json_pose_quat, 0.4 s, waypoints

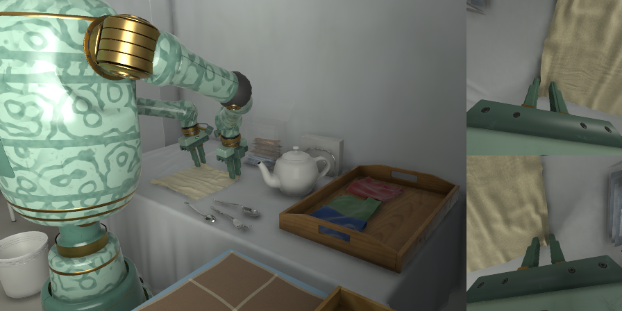R 556 -19 20, 17 7 -98, 99 0 17, 20. L 562 172 22, 18 -8 -98, -98 -1 -18, 20. Base. Camera -332 -884 495, 68 66 -31, 69 -72 -5
{"right": {"position": [0.556, -0.019, 0.020], "rotation": [0.033, 0.703, 0.705, 0.086], "gripper": 0.020}, "left": {"position": [0.562, 0.172, 0.022], "rotation": [0.036, -0.705, 0.703, -0.091], "gripper": 0.020}, "base": [0.000, 0.000, 0.000]}

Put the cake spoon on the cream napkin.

{"right": {"position": [0.556, -0.019, 0.041], "gripper": 0.024}, "left": {"position": [0.562, 0.172, 0.044], "gripper": 0.024}}
